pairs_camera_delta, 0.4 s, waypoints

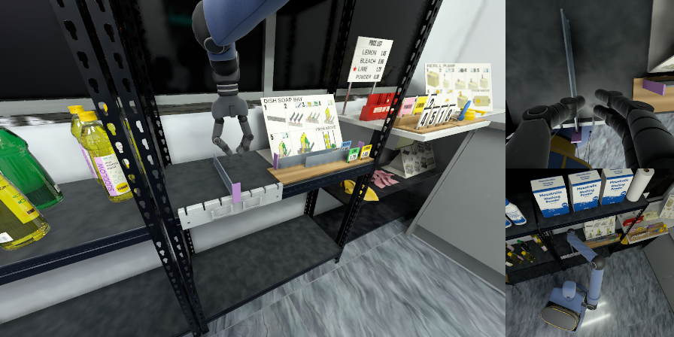R -63 -65 586, 5 86 51, 96 -18 22, 14, tips 0 -19 176, 15 18 178, -15 18 178. Base. Head 14 29. Camera 348, 0 -88 -48

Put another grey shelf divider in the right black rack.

position x=+143 y=-23 z=+41 rotation rx=-0.2 ry=+24.0 rz=+14.0 grip=+1 thumb thumb_x=+0 thumb_y=-1 thumb_z=+0 index index_x=+0 index_y=+0 index_z=+0 middle middle_x=+0 middle_y=+0 middle_z=+0 | base forward=+0 left=+0 turn_left=+0.0
